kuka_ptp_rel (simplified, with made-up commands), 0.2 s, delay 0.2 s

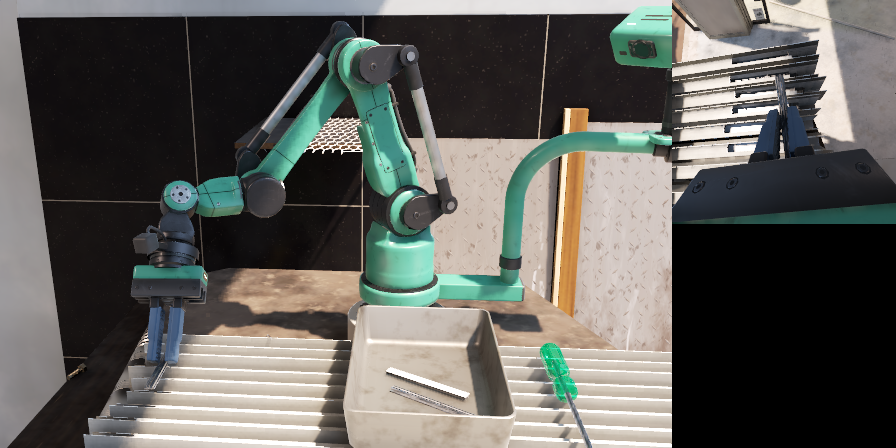R joints 63 18 139 37 76 108, 244 -256 1015, 63 4 -78, 6 -100 0, 8. Camera 916 1 1378, -95 -9 -30, -9 100 -1

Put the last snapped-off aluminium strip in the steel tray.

PTP_REL {A1 -4.16, A2 -5.24, A3 -2.94, A4 0.39, A5 2.28, A6 -3.10}
GRIP(0.4)
